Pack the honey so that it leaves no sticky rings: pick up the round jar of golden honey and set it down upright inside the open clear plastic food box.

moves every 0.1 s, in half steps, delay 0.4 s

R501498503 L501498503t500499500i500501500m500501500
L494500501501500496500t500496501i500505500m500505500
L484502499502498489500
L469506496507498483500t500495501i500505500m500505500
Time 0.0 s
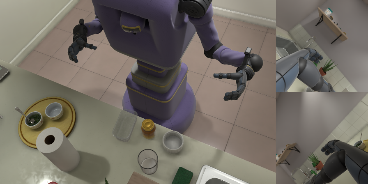C555 R422702445571491430430487430083t517489604i526592607m507592607e424748553 L555697388402490481480508598083t517511604i526408607m507408607e569745477

L454512493509496475500t500494501i500502500m500501500
L445516492510496471500t500486502i500507501m500503501
L439520490511496469500t500495501i500504500m500502500
L437520489511496469500t500503500i500501500
L437520489511496469500
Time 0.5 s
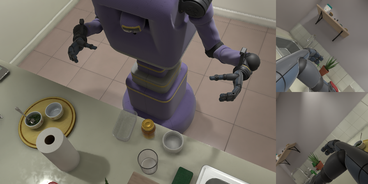C555 R422702445571492430430487430083t517489604i526592607m507592607e424748553 L548700386403506478479506597074t517503606i526414607m507414607e571744478

L436520491509496468500t500504499e500498464
L437520489509496468500
L436518488511494469500
L436520488512494467500
L437520489512496467500
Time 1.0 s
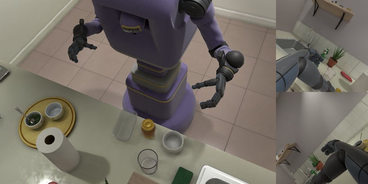C555 R422702445571492430430487430083t517489604i526592607m507592607e424748553 L532706383408533477477503597072t517503606i526416607m507416607e574743473

L437520489509496468500
L437520489509496468500
L437520489511496469500
L437522487511496469500
L436522488511496469500
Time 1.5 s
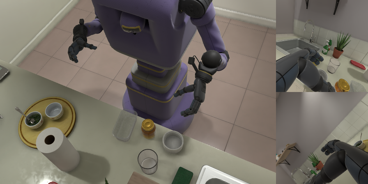C555 R422702445571492430430487430083t517489604i526592607m507592607e424748553 L515713380423560478473501596072t517504606i526416607m507416607e571742457

L437524489509496468500
L437524489509496468500
L441524492511496469500
L445524492510496471500
L458520494509498475500
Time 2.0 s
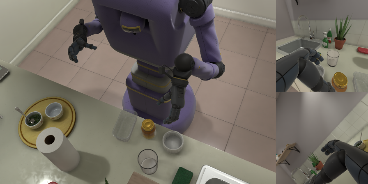C555 R422702445571492430430487430083t517489604i526592607m507592607e424748553 L499720376446582482468500595072t517504606i526416607m507416607e560738438

L472512496508498481500
L484504499503498488500
hold
hold
hold
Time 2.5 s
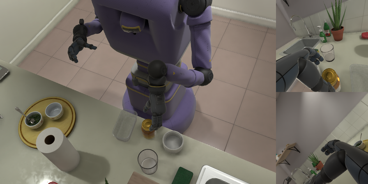C555 R422702445571491430430487430083t517489604i526592607m507592607e424748553 L487727374468594488465500594072t517504606i526416607m507416607e546733428

hold
hold
L502494504
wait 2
L501500503t500499500i500501500m500501500
L500510500t500495500i500505500m500505500
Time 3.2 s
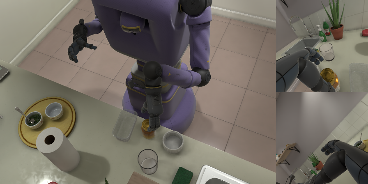C555 R422702445571491430430487430083t517489604i526592607m507592607e424748553 L486727374470595488464500593072t517504606i526416607m507416607e545733427

L500522500
L500534500t500496500i500505500m500505500
L500538500t500496500i500505500m500505500
L500530500t500496500i500505500m500505500
L501518503t500496500i500505500m500505500
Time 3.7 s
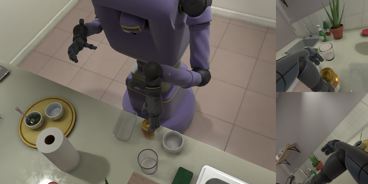C555 R422702445571491430430487430083t517489604i526592607m507592607e424748553 L486729374470595489464500593065t517500606i526420607m507420607e545734429

L501508503t500496500i500505500m500505500
Lt500496500i500505500m500505500
Lt500496500i500505500m500505500
Lt500496500i500499500m500505500
Lt500501500i500498500m500505500
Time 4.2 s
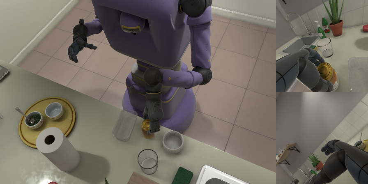C555 R422702445571491430430487430083t517489604i526592607m507592607e424748553 L486736373470595489465500593052t517495606i526427607m507427607e547736432

Lm500505500
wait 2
Lm500506500
hold
Lm500502500
Lt500491500i500506499m500504499
Lt501482498i500512497m500507498
Lt501475496i500517495m500510498
hold
Lt502475496i500518495m500511498
L501494503
L501486503
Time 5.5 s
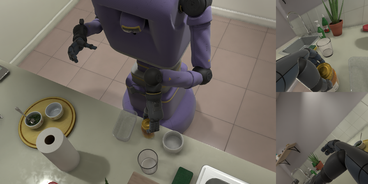C555 R422702445571491430430487430083t517489604i526592607m507592607e424748553 L486737373470595489464500593043t516491606i526432606m507432606e547736432

L498472503
L493448503
L489432505
L481430507500502500500
L473440508e471468464
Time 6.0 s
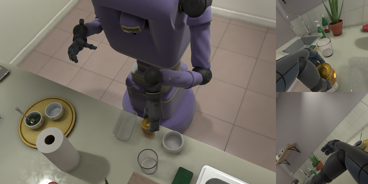C555 R422702445571492430430487430083t517489604i526592607m507592607e424748553 L485734373470595489464500593043t515491606i526433606m507433606e546735431

L466446511499502502500t504475495m500510498e513432430
L452460514e527408412
L440478518501500498500e499414430
L431492521e466444461
L433500520e454476486
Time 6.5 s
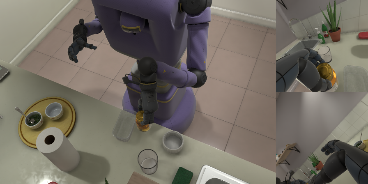C555 R422702445571491430430487430083t517489604i526592607m507592607e424748554 L478718375470595488466501594043t516491606i526433606m507433606e541726420

L450508517499502502500e461498500
L471508512e478504504
L488504507
L498498503t505475496
hold
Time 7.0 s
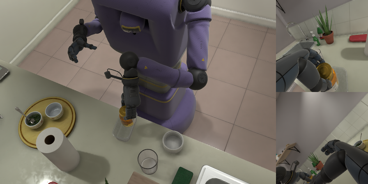C555 R421702445571491430430487430083t517489604i526592607m507592607e424748554 L463718380470595489466500594043t516491605i526433606m507433606e535713410

hold
L502502501502500501500
L504510501503500499500
L504520501503500499500
L502526501
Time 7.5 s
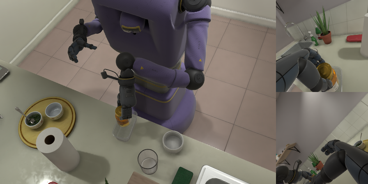C555 R422702445571491430430487430083t517489604i526592607m507592607e424748554 L461720380470595489467500594043t518491606i526433606m507433606e534714411

L501530503
L501530503
L501526503
L502526504
L503522502t502475495
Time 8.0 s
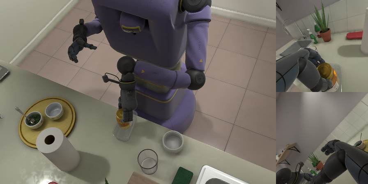C555 R422702445571491430430487430083t517489604i526592607m507592607e424748554 L461727380470595491467499594043t518491606i526433606m507433606e536717413

L502518501
L502510501
L501504503
hold
hold
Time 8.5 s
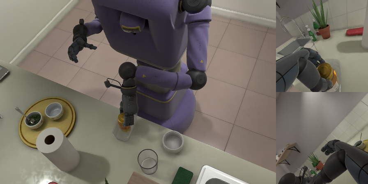C555 R422702445571491430430487430083t517489604i526592607m507592607e424748554 L461734380470595491467499594043t517491605i526433606m507433606e537720415

hold
Lt501487499i500509498m500505499
Lt499500500i500499500m500499500
Lt500502500i500498500m500498500
Lt500504500i500496500m500496500
Lt500508500i500490500m500491500
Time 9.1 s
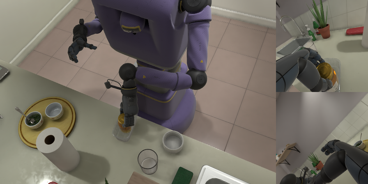C555 R422702445571491430430487430083t517489604i526592607m507592607e424748553 L461735380470595490467499594043t517491605i526432606m507432606e538720415

Lt500518498i500476499m500481500
Li500480500m500483500
L502492501t500510499i500487500m500488500
L503480502i500495500
L508462503e499484487
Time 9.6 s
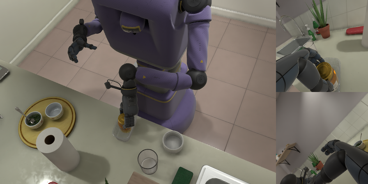C555 R422702445571491430430487430083t517489604i526592607m507592607e424748553 L461735380470595491467499594074t517505605i526416607m507416607e538720415

L521438509e503476481
L533420512e512466475
L540416515e533432455
L544426517e551402445
L537448513e547416459
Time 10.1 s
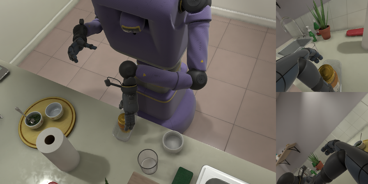C555 R422702445571491430430487430083t517489604i526592607m507592607e424748553 L463728381470595491467499594083t517512604i526408607m507408607e538718413

L525466509e529446478
L513484506e513476492
hold
L501498503
L499496502
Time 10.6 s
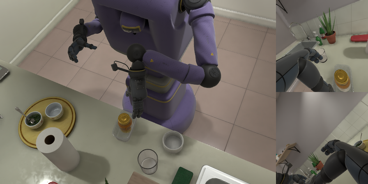C555 R422702445571491430430487430083t517489604i526592607m507592607e424748553 L473711384470595491467499594083t517512604i526408607m507408607e548699403

hold
hold
hold
hold
hold
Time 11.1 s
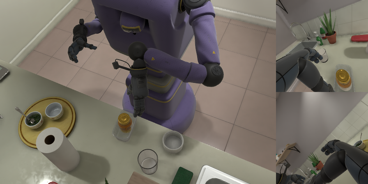C555 R422702445571491430430487430083t517489604i526592607m507592607e424748553 L473711384470595491467499594083t517512604i526408607m507408607e548698403

hold
hold
hold
hold
hold
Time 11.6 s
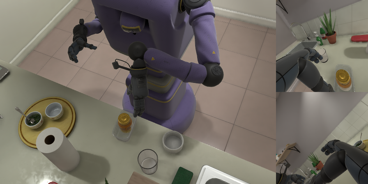C555 R422702445571491430430487430083t517489604i526592607m507592607e424748553 L473711384470595491467499594083t517512604i526408607m507408607e548698403

done
